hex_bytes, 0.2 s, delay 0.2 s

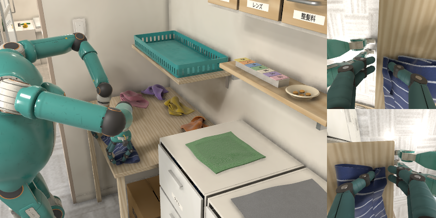R -217 843 1253, -17 98 -8, -91 -18 -38, 28, tips 0 -23 145, 12 22 146, -12 22 147. L -333 844 1476, -17 98 -7, 90 18 39, 28, tips 0 23 145, 12 -22 147, -12 -22 147. Base. Camera 868, -1 43 90, 100 3 0

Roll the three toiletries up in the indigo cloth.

80483A80B800800800C648008008008008008008008008008087C680C800800800C63800800800800800800800800800800800800
